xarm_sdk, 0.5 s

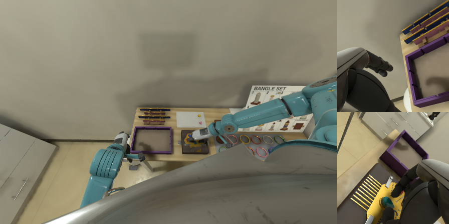R 264 -250 853, 1 4 -100, 36 93 4, 12, tips 17 27 106, 18 64 108, 7 45 65. L 319 97 950, 0 0 -100, -100 0 0, 96, tips 15 12 123, 21 -106 124, 4 -106 125. Base. Camera 100 -24 1482, 54 -19 -82, -33 -94 0
right.set_servo_cartesian([264.4, -250.2, 852.6, 177.9, -0.1, 158.9])
right.set_gripper_position(108)
right.move_thumb(17.3, 26.9, 106.4)
right.move_index(18.2, 63.6, 108.2)
right.move_middle(6.8, 44.6, 65.0)
left.set_servo_cartesian([319.3, 97.4, 950.4, 180.0, 0.0, -90.0])
left.set_gripper_position(850)
left.move_thumb(15.2, 12.0, 123.1)
left.move_index(21.2, -105.7, 124.2)
left.move_middle(4.1, -106.2, 125.3)
base.move(0.0, 0.0, 0.0)

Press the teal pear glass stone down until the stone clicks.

right.set_servo_cartesian([258.6, -265.7, 856.0, 180.0, 0.0, 158.9])
right.set_gripper_position(86)
right.move_thumb(17.6, 29.0, 106.4)
right.move_index(17.2, 64.2, 108.2)
right.move_middle(6.5, 43.9, 74.3)
left.set_servo_cartesian([319.1, 97.4, 950.5, 180.0, 0.0, -90.0])
left.move_thumb(15.1, 11.9, 123.1)
base.move(-0.2, 0.0, 0.0)
